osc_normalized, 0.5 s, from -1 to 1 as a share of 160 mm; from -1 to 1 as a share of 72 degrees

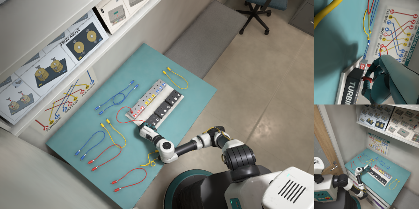R 332 -510 52, -21 -86 -47, 96 -27 5, 0, tips 15 35 106, 18 57 111, 7 45 63, -10 43 56, -22 42 51. Base. Camera 426 -96 1272, -13 -39 -91, -98 21 5

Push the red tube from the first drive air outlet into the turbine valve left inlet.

[0.010, 0.000, 0.063, -0.004, 0.001, 0.002, 1.00, 0.000, 0.000, 0.000, 0.000, 0.000, 0.000, 0.000, 0.000, 0.000, 0.000, 0.000, 0.000, 0.000, 0.000, 0.000, 0.000, 0.000, 0.000]
